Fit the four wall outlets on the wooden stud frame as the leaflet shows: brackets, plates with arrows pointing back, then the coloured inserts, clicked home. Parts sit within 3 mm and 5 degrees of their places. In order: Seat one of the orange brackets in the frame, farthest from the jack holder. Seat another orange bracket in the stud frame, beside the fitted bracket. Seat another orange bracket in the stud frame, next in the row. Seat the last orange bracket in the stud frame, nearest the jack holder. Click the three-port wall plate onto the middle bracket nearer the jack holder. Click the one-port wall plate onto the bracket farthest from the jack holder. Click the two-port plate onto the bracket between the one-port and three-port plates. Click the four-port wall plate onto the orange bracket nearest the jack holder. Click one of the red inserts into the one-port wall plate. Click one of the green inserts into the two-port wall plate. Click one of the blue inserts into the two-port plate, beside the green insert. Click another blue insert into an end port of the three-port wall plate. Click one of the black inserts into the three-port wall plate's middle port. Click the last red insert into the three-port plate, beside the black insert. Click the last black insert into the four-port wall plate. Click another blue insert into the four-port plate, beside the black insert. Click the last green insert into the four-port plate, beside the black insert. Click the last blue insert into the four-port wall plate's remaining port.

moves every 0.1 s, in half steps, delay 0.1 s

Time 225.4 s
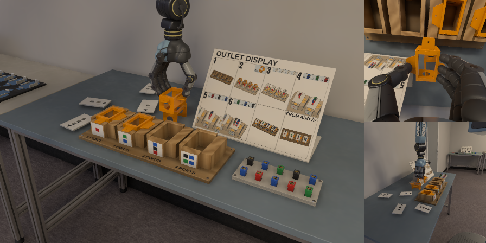C527 R502605516502600500412502548063t500455676i530541678m500542678r470542678e475425502

R487498379500504500500
R487500388
R488500408497502501500
R493502437
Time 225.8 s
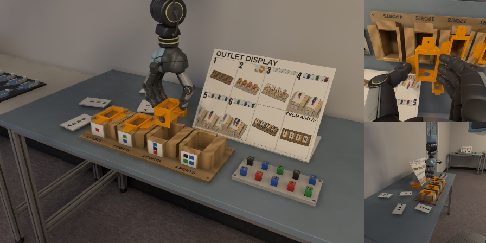C527 R500605491502600500413502549063t500455676i530541678m500542678r470542678e486421487

R496502463
hold
R500498496
hold
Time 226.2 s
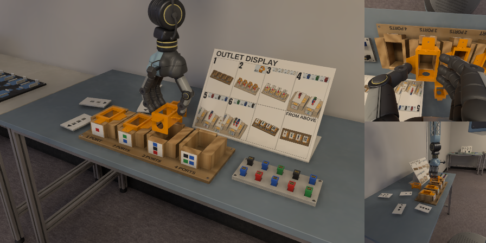C527 R499606484502600499413502550063t500455676i530541678m500542678r470542678e489421481

hold
R500500500
hold
R500502500
R500504500
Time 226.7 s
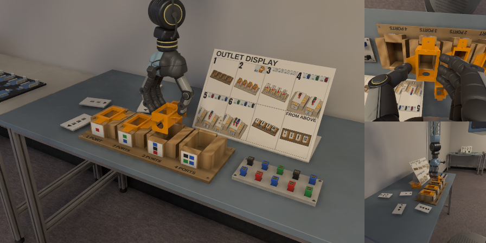C527 R499605484501600499413502550063t500455676i530541678m500542678r470542678e489421482

R500510500501500498500
R500520500
R500530500
R500538500
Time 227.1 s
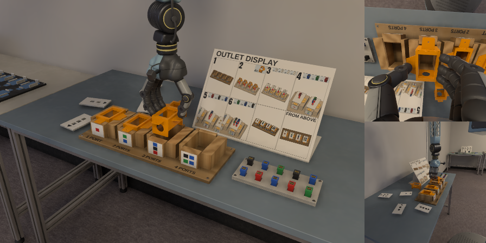C527 R499609484502600499413502550063t500455676i530541678m500542678r470542678e490423482

R500544500
R500546500501500498500
R500538500
R500524500
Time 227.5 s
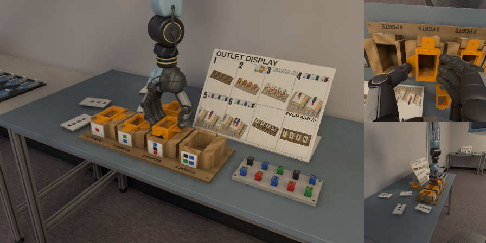C527 R499618484503600499413503550063t500455676i530541678m500542678r470542678e493432484

R498512499
R500504500
hold
hold
Rt500513498i500494499
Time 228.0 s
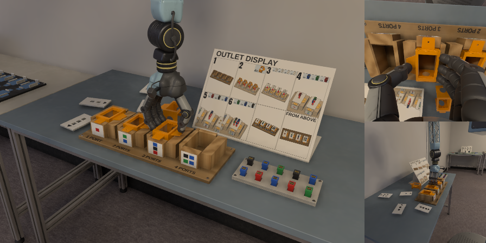C527 R499621484503600499413503550063t500455676i530542678m500542678r470542678e494436484

Rt500505500i500497500m500497500r500497500
Rt500499500i500501500m500501500r500501500
hold
Rt500499500i500501500m500501500r500501500
Rt500498500i500503500m500503500r500503500
Rt500495500i500506500m500506500r500506500
